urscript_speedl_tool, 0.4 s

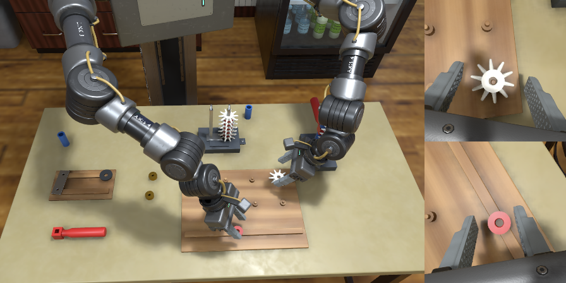R 82 855 374, 48 87 -14, -28 0 -96, 43. L 212 853 541, -48 87 13, 26 0 97, 72. Base. Camera 1672, 1 80 60, 100 -2 0

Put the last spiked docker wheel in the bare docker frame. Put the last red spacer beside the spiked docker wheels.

speedl(in_tool([-0.004, 0.000, 0.008, 0.00, 0.00, 0.00]), a=5) # right
rq_move(155) # right
speedl(in_tool([-0.005, 0.000, 0.009, 0.00, 0.00, 0.00]), a=5) # left
rq_move(89) # left
set_base([0.000, 0.000, 0.000])
